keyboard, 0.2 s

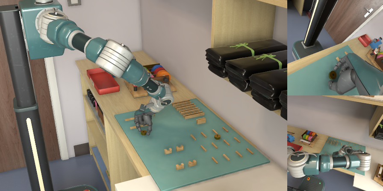R -35 807 1356, 0 100 0, -72 0 70, 20, tips 15 22 124, 15 71 126, 6 43 74, -10 41 66, -21 39 60. Base. Camera 833, -2 43 90, 100 4 0

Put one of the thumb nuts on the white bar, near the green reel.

> x8 thumb 0 5 0 index 0 -6 0
